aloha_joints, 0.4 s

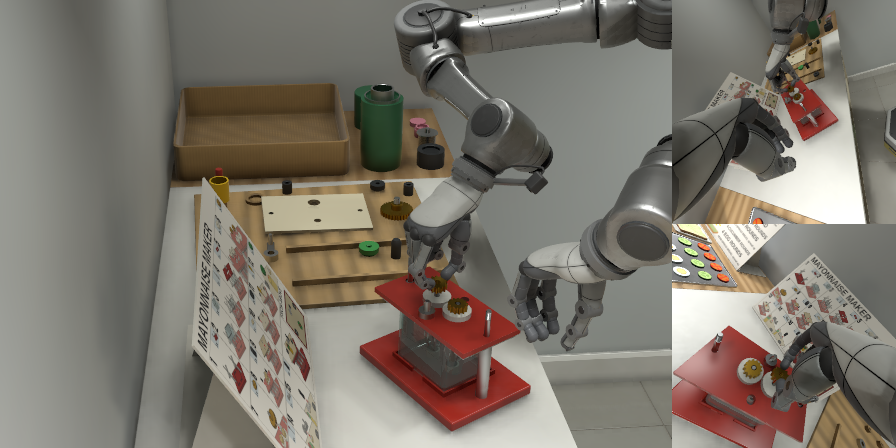R joints 62 57 -77 127 32 -79 89, 609 -158 156, 2 -1 -100, 100 1 2, 7, tips 17 34 122, 21 67 124, 7 48 68, -11 47 60. L joints 61 45 -39 99 94 -80 -29, 654 116 248, 0 0 -100, -6 100 0, 14, tips 16 -35 134, 25 -66 135, 6 -66 135, -11 -66 131. Torso joints 811. Base. Camera 1401 765 925, -49 -72 -49, -83 56 0
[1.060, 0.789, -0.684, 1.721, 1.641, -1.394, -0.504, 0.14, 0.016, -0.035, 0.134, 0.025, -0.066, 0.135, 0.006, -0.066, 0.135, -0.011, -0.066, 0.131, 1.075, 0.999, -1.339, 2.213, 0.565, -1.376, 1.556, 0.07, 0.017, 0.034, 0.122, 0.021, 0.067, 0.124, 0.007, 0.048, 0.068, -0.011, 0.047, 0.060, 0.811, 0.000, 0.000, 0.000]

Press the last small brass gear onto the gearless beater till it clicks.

[1.060, 0.789, -0.684, 1.720, 1.641, -1.394, -0.504, 0.14, 0.016, -0.036, 0.134, 0.025, -0.066, 0.135, 0.006, -0.066, 0.135, -0.011, -0.066, 0.131, 1.066, 0.996, -1.342, 2.208, 0.554, -1.371, 1.557, 0.00, 0.022, 0.051, 0.116, 0.022, 0.048, 0.113, 0.007, 0.048, 0.068, -0.011, 0.047, 0.060, 0.811, 0.000, 0.000, 0.001]
